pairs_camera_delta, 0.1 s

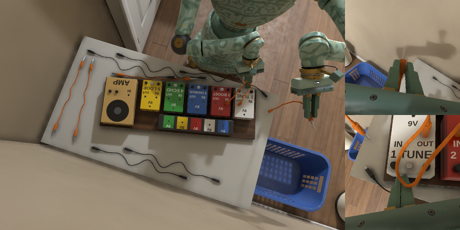R 340 -135 1126, 13 70 70, -98 19 -1, 0. L 446 -3 804, 13 95 30, -99 15 -4, 12. Base. Camera 1944, 0 -17 -98

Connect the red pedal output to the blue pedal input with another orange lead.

R: position x=+0 y=+15 z=-3 rotation rx=-0.5 ry=+0.2 rz=+0.9 grip=+5 | L: position x=+0 y=+2 z=+1 rotation rx=+0.2 ry=+0.0 rz=+0.0 grip=-12
